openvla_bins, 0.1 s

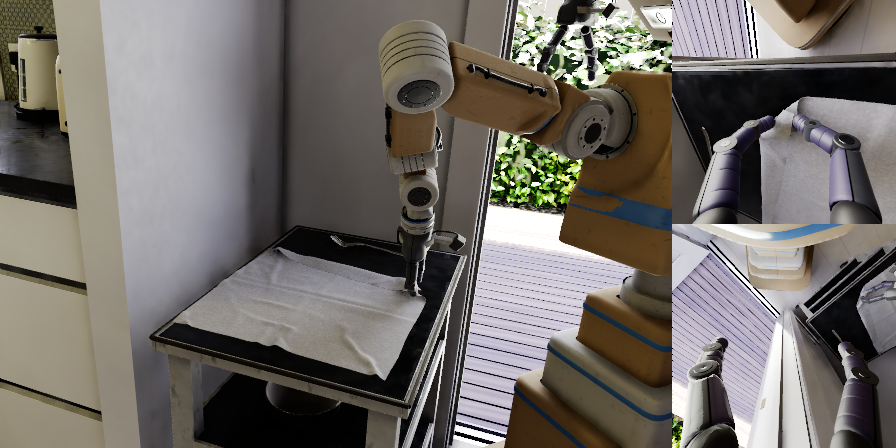R 477 -309 1134, -5 94 34, -91 10 -41, 126, tips 0 -74 146, 0 74 147. L 158 118 1087, 7 78 62, -33 61 -72, 20, tips 0 19 146, 0 -18 147. Camera 1182, 5 -94 -34

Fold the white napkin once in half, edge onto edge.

128 128 128 128 128 128 255 128 128 128 128 128 128 129 129 129 128 128 128 42 128 128 128 128 128 128
